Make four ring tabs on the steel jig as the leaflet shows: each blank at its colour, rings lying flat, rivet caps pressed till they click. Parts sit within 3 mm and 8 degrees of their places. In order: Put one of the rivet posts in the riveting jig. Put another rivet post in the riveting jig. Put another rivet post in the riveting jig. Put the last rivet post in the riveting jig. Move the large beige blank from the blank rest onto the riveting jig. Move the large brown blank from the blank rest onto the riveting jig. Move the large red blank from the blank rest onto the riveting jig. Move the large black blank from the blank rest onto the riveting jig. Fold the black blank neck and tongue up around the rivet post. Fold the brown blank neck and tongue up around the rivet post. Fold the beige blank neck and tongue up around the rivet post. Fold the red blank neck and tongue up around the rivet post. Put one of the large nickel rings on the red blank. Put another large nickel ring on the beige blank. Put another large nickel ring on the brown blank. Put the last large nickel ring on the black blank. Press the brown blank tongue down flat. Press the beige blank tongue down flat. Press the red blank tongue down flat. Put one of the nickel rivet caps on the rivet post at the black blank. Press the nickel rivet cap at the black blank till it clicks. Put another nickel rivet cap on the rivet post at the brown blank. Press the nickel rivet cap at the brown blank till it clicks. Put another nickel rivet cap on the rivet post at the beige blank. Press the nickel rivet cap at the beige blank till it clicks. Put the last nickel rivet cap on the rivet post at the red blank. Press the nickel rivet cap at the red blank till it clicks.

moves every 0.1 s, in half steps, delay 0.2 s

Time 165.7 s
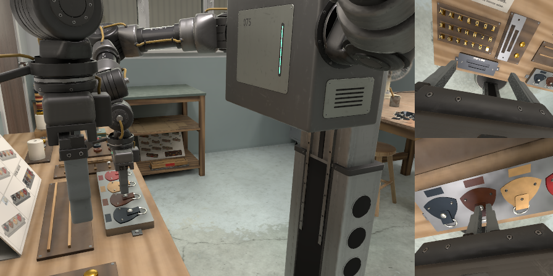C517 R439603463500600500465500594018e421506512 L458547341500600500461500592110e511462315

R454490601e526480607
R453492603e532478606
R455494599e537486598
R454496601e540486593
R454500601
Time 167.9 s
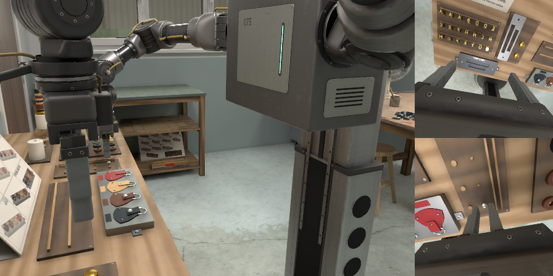C517 R408604532500600500465500594019e444500567 L458547341500600500461500592110e511462315

R500522500
R502514501
R500506500
hold
hold
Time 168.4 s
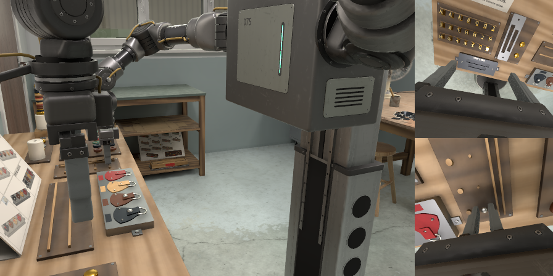C517 R408610532500600500465500594019e443502565 L458547341500600500461500592110e511462315

R500500500500500500481
hold
hold
hold
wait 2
R500488500
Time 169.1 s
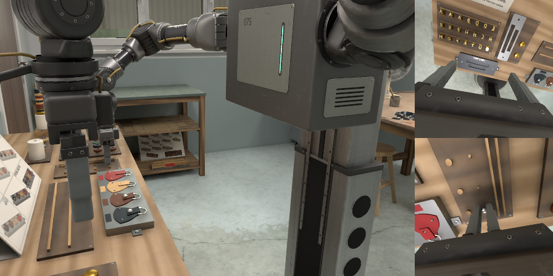C517 R408610532500600500465500594012e443502565 L458547341500600500461500592110e511462315

R502476497
R512470474
R524470451
R534474425
R542480408
R546486399
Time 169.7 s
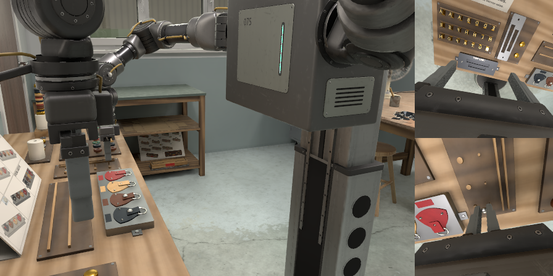C517 R409605529500600500465500594012e443500565 L458547341500600500461500592110e511462315

R549490398e458498440
R549496398e456502431
R548502400e455506421
R546510399e456510417
R544514405
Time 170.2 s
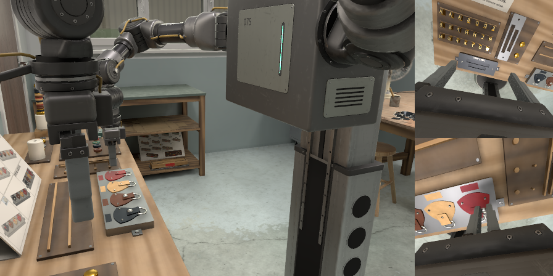C517 R421601503500600500465500594012e434500553 L458547341500600500461500592110e511462315

R537510424
R525506450
R515504474
R506504487
R502502494
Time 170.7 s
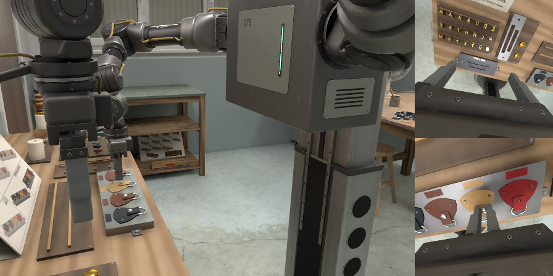C517 R431604482500600500465500594012e425503534 L458547341500600500461500592110e511462315

hold
hold
hold
hold
R502504501
R500510500
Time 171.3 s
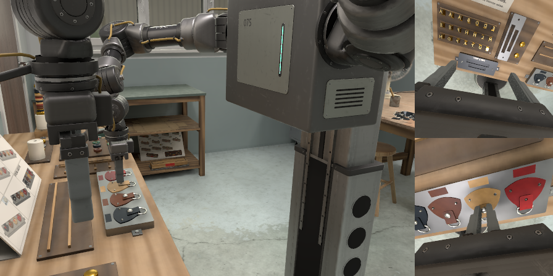C517 R432604480500600500465500594012e425504532 L458547341500600500461500592110e511462315

R500510500
R500508500
hold
R500502500500500500510
R500500500500500500507
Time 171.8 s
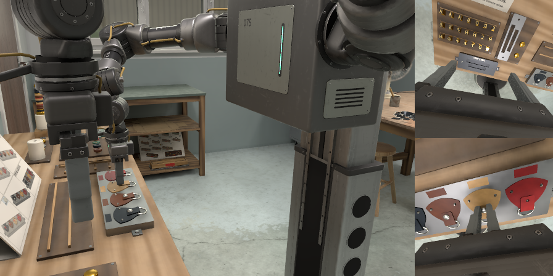C517 R432606480500600500465500594012e425505532 L458547341500600500461500592110e511462315

hold
hold
hold
R500492500
R502486501
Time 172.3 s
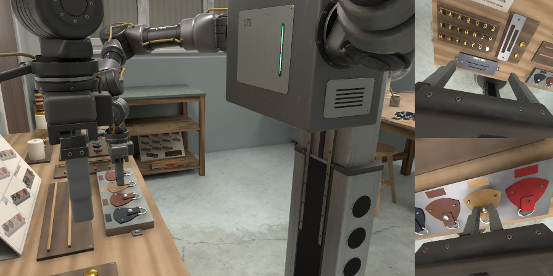C517 R432606480500600500465500594019e425505532 L458547341500600500461500592110e511462315

R503488502
R506494502
hold
R502500501
hold
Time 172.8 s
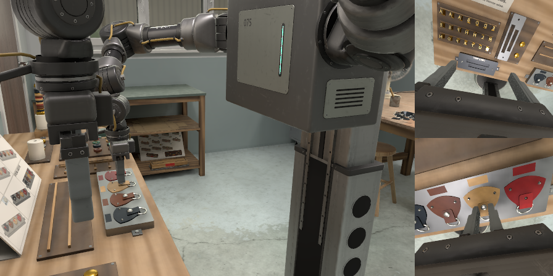C517 R432604481500600500465500594019e425504533 L458547341500600500461500592110e511462315

hold
hold
R500500500500500500481
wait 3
R500502500
R500508500
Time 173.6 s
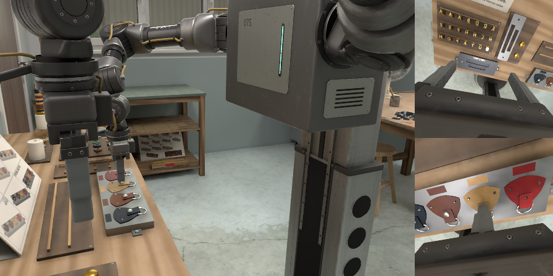C517 R432604481500600500465500594000e425504533 L458547341500600500461500592110e511462315

R500512500
R500514500
R500512500
R502514501
R502516501
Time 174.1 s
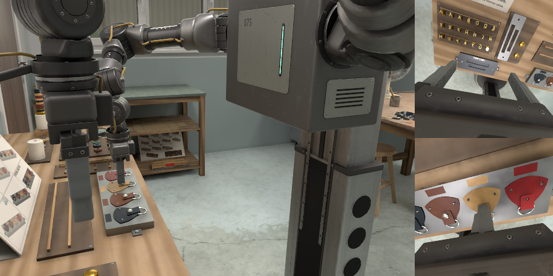C517 R432606481500600500465500594000e425505532 L458547341500600500461500592110e511462315

hold
hold
hold
R502502501
R499490502501502498519
R486482510500510500500
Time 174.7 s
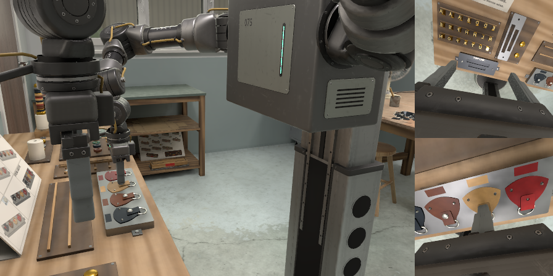C517 R432606481499600500465500594000e425505532 L458547341500600500461500592110e511462315

R471478519500522500500
R457482530500530500500
R445488538500536500500
R438492541500538500500e513488535
R435494542500538500500e510484528
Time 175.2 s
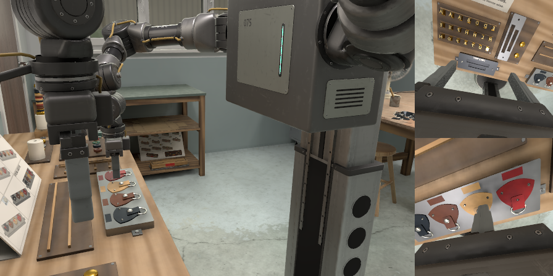C517 R427602484500600500477500597000e426503537 L458547341500600500461500592110e511462315

R438496541500538500500
R440496542500538500500
R438496541499538502500
R437500543500536500500
R437504543500538500500
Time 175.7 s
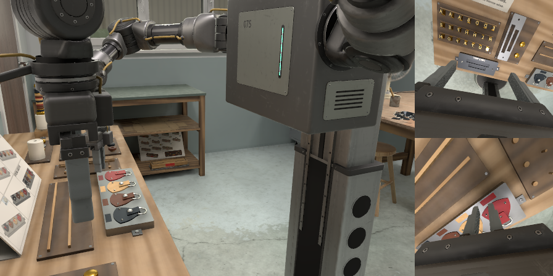C517 R411601495500600500511500599019e429500544 L458547341500600500461500592110e511462315

R438506541502538501500
R438508541502538501500
R438508541502536501500
R438510541500536500500
R439512539499536502500
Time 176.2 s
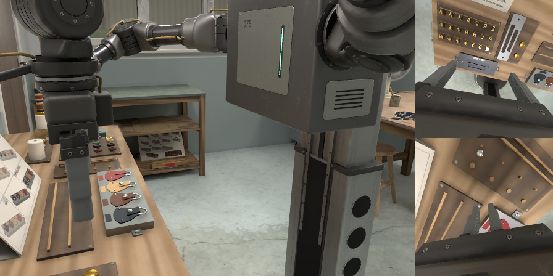C517 R395602505501600500543500590019e430502545 L458547341500600500461500592110e511462315

R441512540501538503500
R442512539502536501500
R454510530500528500500
R469506518500518500500
R484502511501510503500
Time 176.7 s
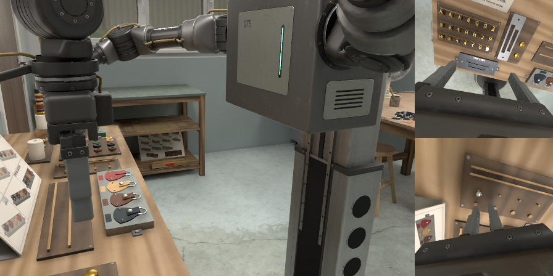C517 R380605516500600500570500572019e428506540 L458547341500600500461500592110e511462315

R491502506
R498502503500502500500
hold
R500500500
hold
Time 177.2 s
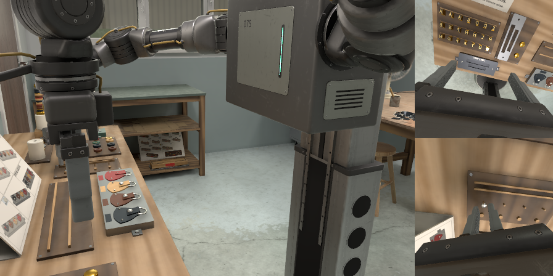C517 R376606519500600500576500565019e427508537 L458547341500600500461500592110e511462315

hold
R500512500
R500526500
R501530498
R501524498
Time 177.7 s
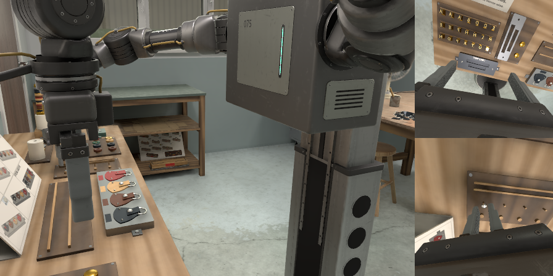C517 R376607519500600500576500565019e427508537 L458547341500600500461500592110e511462315

R501514498
R500506500
hold
hold
R500500500502500501481
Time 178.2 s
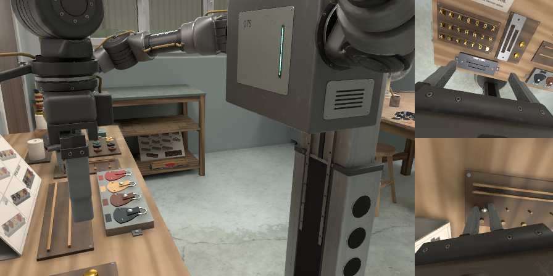C517 R376612518500600500576500565019e427512535 L458547341500600500461500592110e511462315

hold
R500498500500500500500
hold
hold
hold
hold
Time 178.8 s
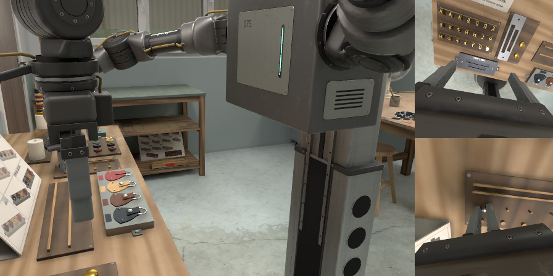C517 R376612518500600500576500565012e426512535 L458547341500600500461500592110e511462315

R502500501
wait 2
R500500500
hold
R500490500e500486500
R500470500
R507460497500494500500
R518466495500484500500
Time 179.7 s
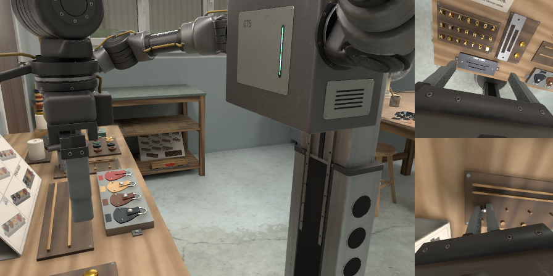C517 R376611519500600500576500565012e427511535 L458547341500600500461500592110e511462315

R529478488500474500500
R542486487500468500500
R550488482500464500500
R552488481498462499500
R553490480498462499500
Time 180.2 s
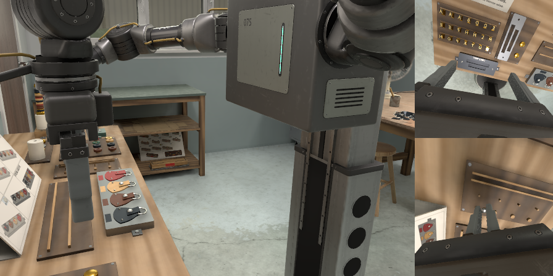C517 R380605517500600500567500574012e428504541 L458547341500600500461500592110e511462315

R555492481500462500500
R554494482501462498500
R553494480501462498500
R553496480500462500500
R553500480500462500500
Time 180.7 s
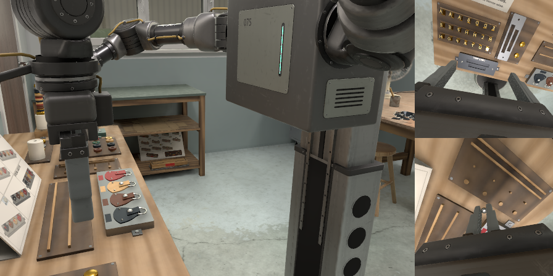C517 R394602512500600500536500593012e432501549 L458547341500600500461500592110e511462315

R554502482498462499500
R554502482498464499500e503494507
R555504481498464499500
R553504480500462500500
R553506480500462500500
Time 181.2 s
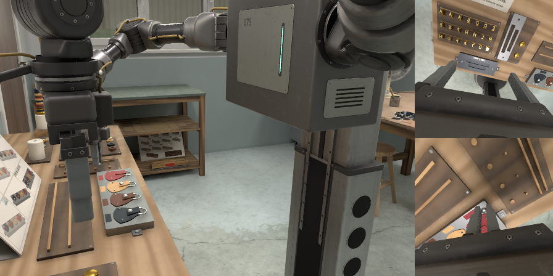C517 R408602507500600500503500600012e433500552 L458547341500600500461500592110e511462315

R551508480500462500500
R544508483500468500500
R534506488501478498500
R522504492499486497500
R511502498
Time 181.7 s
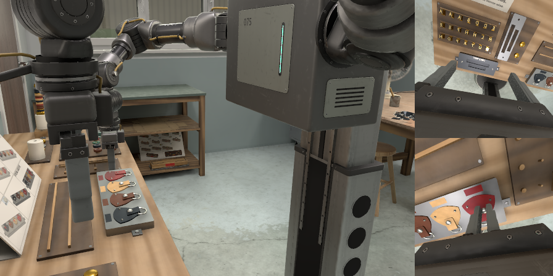C517 R421603502499600500471500596012e433501552 L458547341500600500461500592110e511462315

R506500499500496500500
hold
hold
hold
R500506500
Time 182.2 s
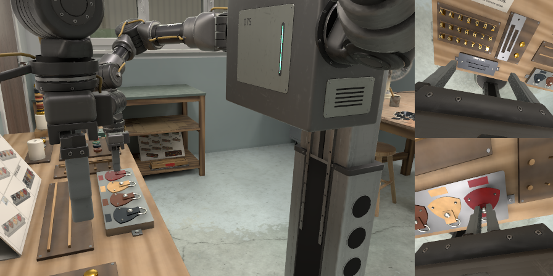C517 R424604501500600500464500593012e433501551 L458547341500600500461500592110e511462315

R500510500
R500510500
R500508500
hold
R500502500500500500510
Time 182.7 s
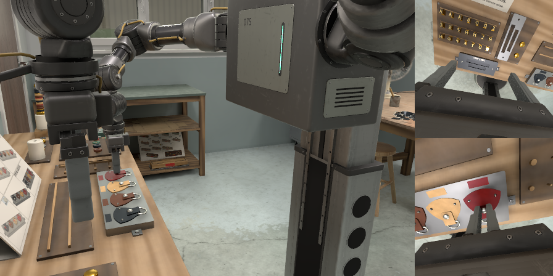C517 R424606501500600500465500594012e433502551 L458547341500600500461500592110e511462315

R500500500500500500507
hold
hold
hold
R500492500
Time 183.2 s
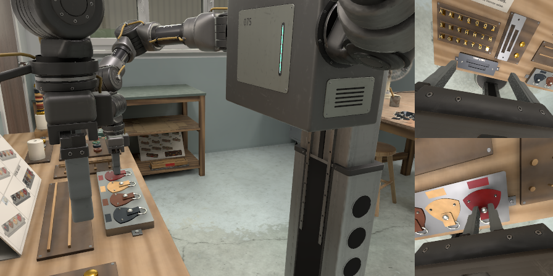C517 R424606501500600500465500593019e433502551 L458547341500600500461500592110e511462315

R502486501
R503488502
R506496502
hold
R502500501
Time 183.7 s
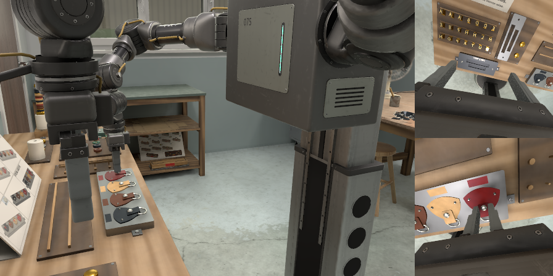C517 R424604501500600500465500594019e433501551 L458547341500600500461500592110e511462315

hold
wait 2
R500500500500502500482
hold
R500500500500500500500
hold
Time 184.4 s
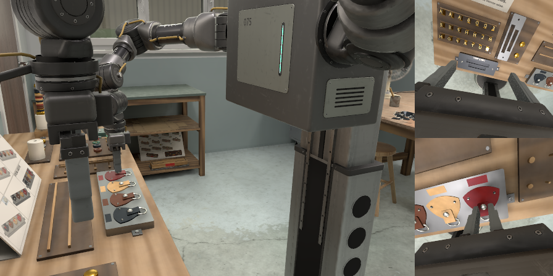C517 R425604501500600500465500594019e433502552 L458547341500600500461500592110e511462315

hold
hold
R501502498
R501508498
R500512500
R502512501
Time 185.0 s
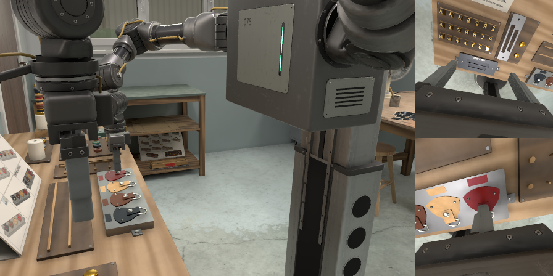C517 R425604501500600500465500594000e433502552 L458547341500600500461500592110e511462315

R502512501
R502514501
R501516503
hold
hold
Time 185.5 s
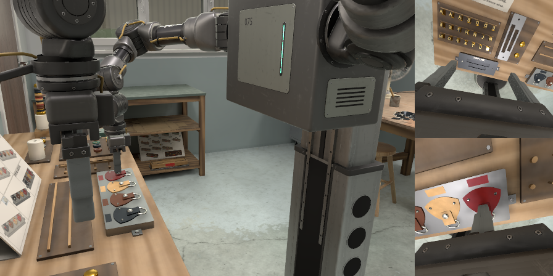C517 R425606501500600500465500594000e433503551 L458547341500600500461500592110e511462315

hold
R501498503
R501480503500500500540e501480503
R497454501500500500540
R493430503500500500540
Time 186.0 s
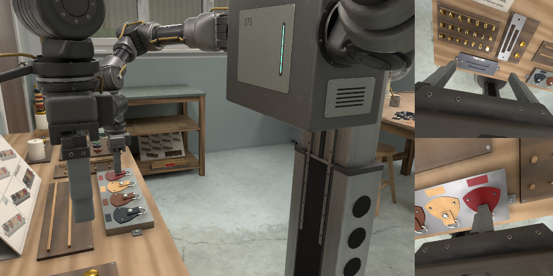C517 R425605501500600500465500594000e433503551 L458547341500600500461500592110e511462315

R480414506500500500540
R466406512500500500536
R455406514
R453414515
R462434511
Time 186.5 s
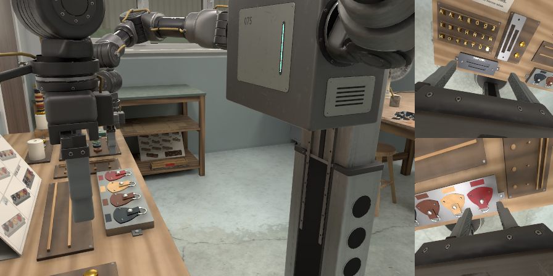C517 R420586503500600500465500594059e435492555 L458547341500600500461500592110e511462315

R474454507
R485474505
R492488502
R497496501
hold
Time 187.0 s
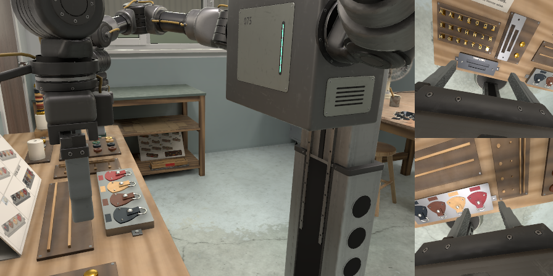C517 R412573505500600500465500594060e437485557 L458547341500600500461500592110e511462315

hold
hold
hold
hold
hold
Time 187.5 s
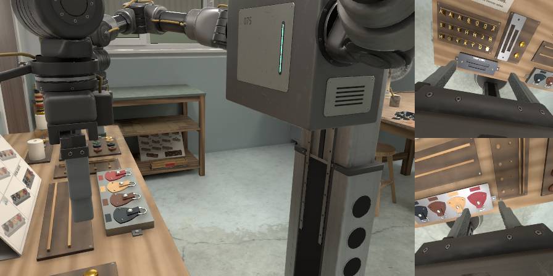C517 R412573505500600500465500594060e437485557 L458547341500600500461500592110e511462315

hold
hold
hold
hold
hold
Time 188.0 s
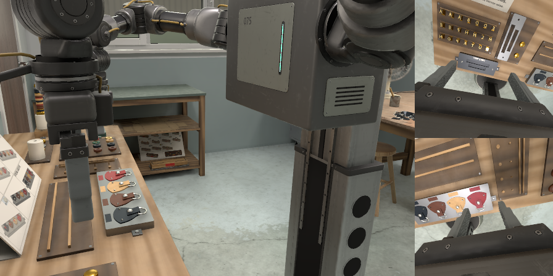C517 R412573505500600500465500594060e437485557 L458547341500600500461500592110e511462315

done
